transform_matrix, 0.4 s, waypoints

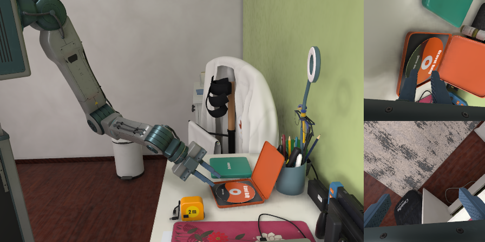R 724 -240 192, 0 0 -100, 0 100 0, 110. L 555 484 55, 53 54 -66, 26 64 73, 21. Camera 1123 -128 515, -72 63 -31, 67 74 -6
right matrix: -1.000 0.000 -0.002 0.724 0.000 1.000 -0.002 -0.240 0.002 -0.002 -1.000 0.192; gripper: 0.110
left matrix: -0.809 0.261 0.526 0.555 0.554 0.636 0.538 0.484 -0.194 0.727 -0.659 0.055; gripper: 0.021

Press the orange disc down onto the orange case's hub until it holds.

right matrix: -1.000 0.000 -0.001 0.724 0.000 1.000 -0.001 -0.240 0.001 -0.001 -1.000 0.192
left matrix: -0.877 -0.178 0.445 0.577 0.076 0.866 0.495 0.506 -0.474 0.468 -0.746 0.055
